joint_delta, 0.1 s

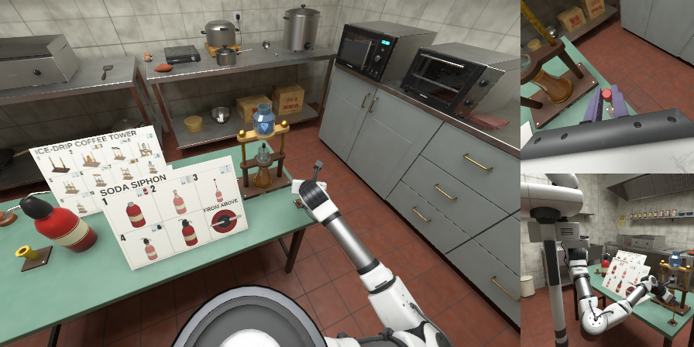R joints 99 60 -96 124 -152 61 43, 735 -245 900, 76 -20 -61, -25 -97 1, 17. Torso joints 682. Base. Head -7 46. Camera 250 -10 1475, 69 -8 -72, -12 -99 0

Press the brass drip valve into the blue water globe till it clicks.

R496509512506512509502483 B500500500 E499500
